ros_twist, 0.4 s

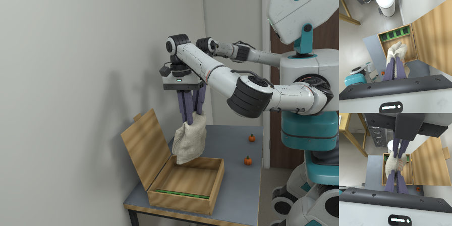R 423 264 288, 5 54 -84, 100 -8 0, 8. L 429 346 283, 0 0 -100, 100 -8 0, 7. Base. Camera 120 1075 609, 43 -83 -34, -90 -41 -14

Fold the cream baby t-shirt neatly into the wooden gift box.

right_twist: {linear: {x: -0.001, y: -0.024, z: 0.011}, angular: {x: 0.02, y: 0.02, z: -0.34}}
right_gripper: {position: 0.007}
left_twist: {linear: {x: 0.026, y: -0.030, z: 0.013}, angular: {x: 0.00, y: 0.01, z: -0.36}}
left_gripper: {position: 0.007}
cmd_vel: {linear: {x: 0.000, y: 0.000}, angular: {z: 0.000}}
